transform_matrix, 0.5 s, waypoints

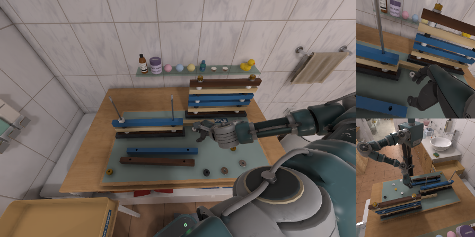R 374 -326 952, 23 26 -94, 74 -67 0, 40, tips 15 19 124, 24 74 126, 6 74 125, -10 40 66, -22 39 59. Base. Head -32 50. Camera 117 -47 1515, 55 -34 -76, -53 -85 0
matrix: 0.628 0.744 0.231 0.374 0.697 -0.669 0.259 -0.326 0.347 -0.002 -0.938 0.952; gripper: 0.040; thumb: 0.015 0.019 0.124; index: 0.024 0.074 0.126; middle: 0.006 0.074 0.125; ring: -0.010 0.040 0.066; little: -0.022 0.039 0.059
base: 0.000 0.000 0.000
head: -0.559 0.865

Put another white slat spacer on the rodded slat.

matrix: 0.655 0.719 0.232 0.339 0.677 -0.695 0.243 -0.446 0.336 -0.002 -0.942 0.914; middle: 0.006 0.075 0.125; ring: -0.010 0.041 0.065; little: -0.021 0.039 0.059
